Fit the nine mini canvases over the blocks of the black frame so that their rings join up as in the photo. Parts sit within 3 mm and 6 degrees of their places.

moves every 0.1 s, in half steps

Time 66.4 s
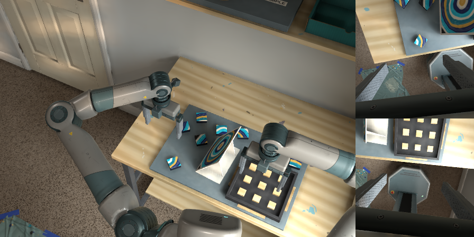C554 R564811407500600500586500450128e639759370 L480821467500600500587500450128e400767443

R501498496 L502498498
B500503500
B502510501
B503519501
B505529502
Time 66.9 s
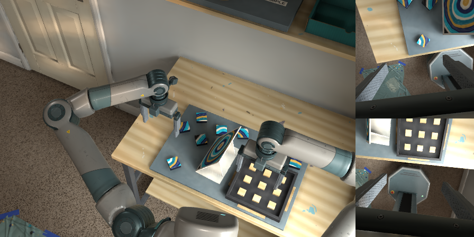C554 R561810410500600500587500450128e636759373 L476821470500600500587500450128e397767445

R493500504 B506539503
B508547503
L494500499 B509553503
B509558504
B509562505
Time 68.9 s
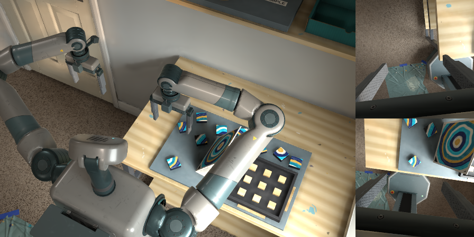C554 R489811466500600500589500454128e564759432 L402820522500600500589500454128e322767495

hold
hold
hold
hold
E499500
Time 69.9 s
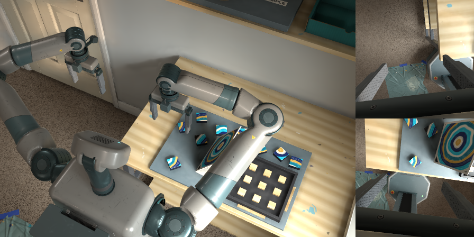C554 R488811466500600500589500454128e564759433 L401821523500600500589500454128e322767495

L501498497 E382500
E405500
E440500
hold
hold
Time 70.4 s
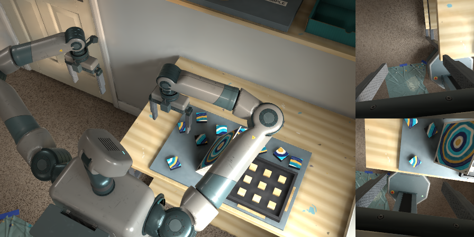C554 R488811466500600500589500454128e564759433 L401821523500600500589500454128e322767495

hold
hold
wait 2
R500522497500506500495
R500546497500514500500
R503578497500524500495
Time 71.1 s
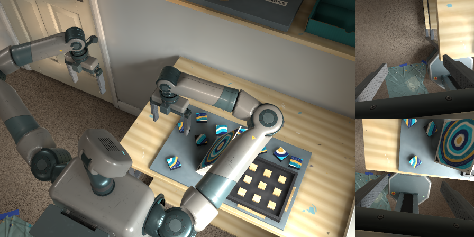C554 R488815466500600500586500450118e564761433 L401821523500600500589500454128e322767495

R504598498500532500500
R503618497500538500495
R503632497502540501500
R503642497502542501495
R503646497502544501500
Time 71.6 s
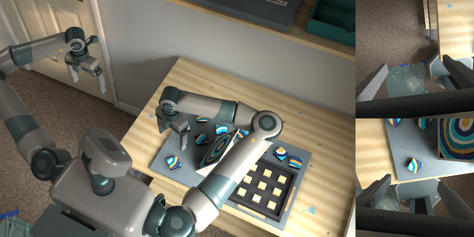C554 R488843467500600500568500427108e567774435 L401821523500600500589500454128e322767495

R503646497500546500495
R503642497501544498500
R501632496501542498495
R501620496503538500500
R501600496502532501495
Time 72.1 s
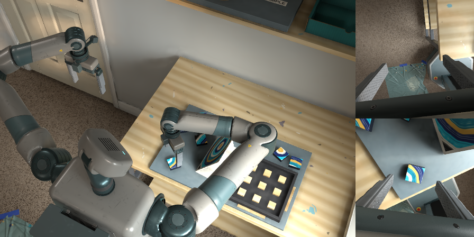C554 R488872466500600500542500409093e567794437 L401821523500600500589500454128e322767495

R503578497502524501500
R503546497500514500495e498532499
Re500510500
R501504498500502500495
hold
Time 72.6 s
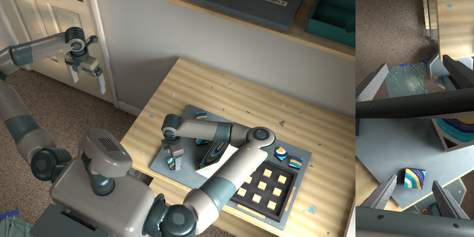C554 R489880466500600499534499406083e567801437 L401821523500600500589500454128e322767495

R501498498502500501495
hold
R500498497500500500495
R500498497500500500500
R500498497500500500495
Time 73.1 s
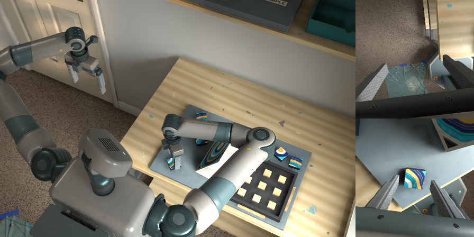C554 R489880466500600500534500406068e567801436 L401821523500600500589500454128e322767495

R501508498
R501522498
R501532498
R501534498
R501530498
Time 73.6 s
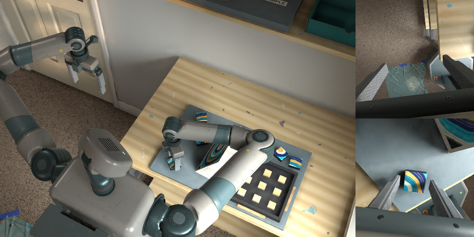C554 R489885467500600500534500406068e567804436 L401821523500600500589500454128e322767495

R500524497501498498495
R500514497
R500506497500500500495
R501502496500500500494
R503500497500500500495
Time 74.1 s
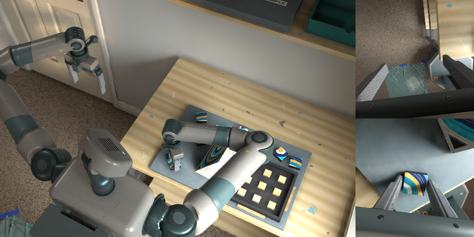C554 R489888466500600500535500406054e567807436 L401821523500600500589500454128e322767495

R501500498500500500495
R501498498500500500495
R500498497500500500495
R500498497500500500495
hold
R500498497502500501495
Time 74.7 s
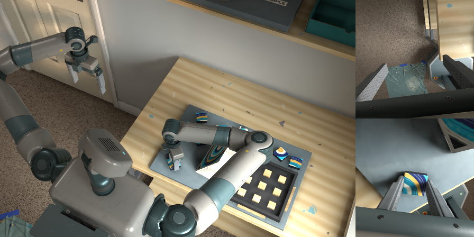C554 R489888466500600500535499406050e567807436 L401821523500600500589500454128e322767495

R501492498
R503482497
R501466498500500500500
R500452497
R508436496500494500500e506452499
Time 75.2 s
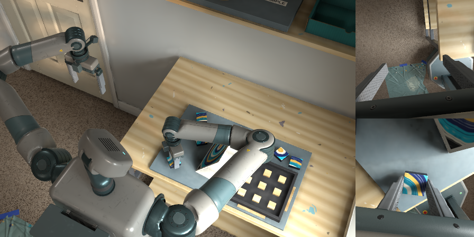C554 R489882466500600500535500406050e567804436 L401821523500600500589500454128e322767495

R523422493500486500500
R544408489500476500500
R561398485500466500500
R578392483498454499500
R590388480500446497500
